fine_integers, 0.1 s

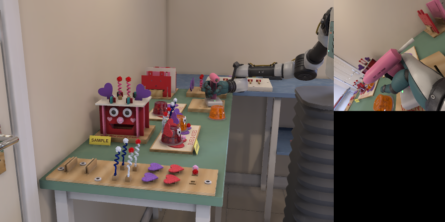R 488 -377 99, 20 98 -7, 98 -19 3, 20, tips 13 3 125, 20 39 115, 5 37 104, -8 23 74, -19 35 98. Base. Camera 354 1205 434, 19 -94 -27, -98 -20 0
48822,-37742,9932,-13992,-11809,-13349,2012,1301,295,12500,2044,3928,11504,508,3686,10402,-758,2265,7353,-1869,3531,9753,0,0,0

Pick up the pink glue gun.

48823,-37770,9939,-13996,-11791,-13326,0,1701,2595,12300,2011,3813,11179,510,3684,10367,-738,2229,6723,-1798,3531,9736,-3,21,1
